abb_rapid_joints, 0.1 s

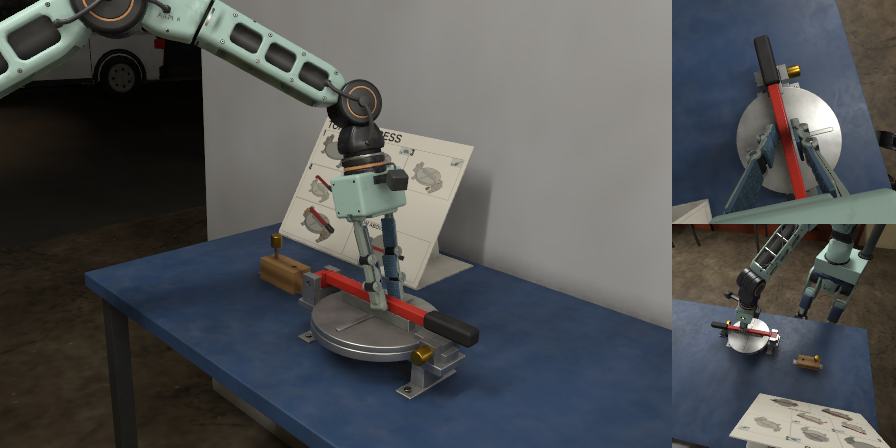R joints 4 53 -9 66 -9 54 65, 685 -172 964, 11 -28 -95, -93 -37 0, 27. Torso joints 399. Base. Camera 264 -947 1363, 38 87 -32, 92 -39 3
MoveAbsJ [3.6,52.8,-9.3,65.5,-9.5,53.7,64.8], vmax, fine, tool0;
g_MoveTo 27.4;
Set_torso [398.6];
Set_base [0.0,0.0,0.0];

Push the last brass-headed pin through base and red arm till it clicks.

MoveAbsJ [3.4,51.4,-9.2,66.2,-9.5,54.2,64.3], vmax, fine, tool0;
g_MoveTo 40.4;
